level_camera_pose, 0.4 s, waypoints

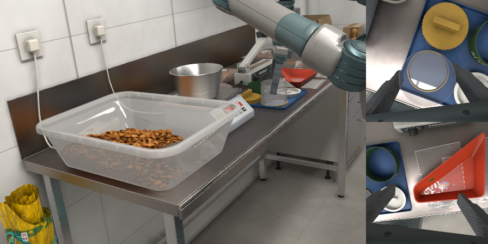R 420 339 1800, 0 100 0, 79 0 62, 128. L 305 439 1562, -21 98 2, 13 0 99, 99. Base. Camera 508, -3 33 94, 99 10 0
R605585700500600500579500562128 L576610640479598502513500599099 B500500500

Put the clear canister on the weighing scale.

L574594639479598503513500599089
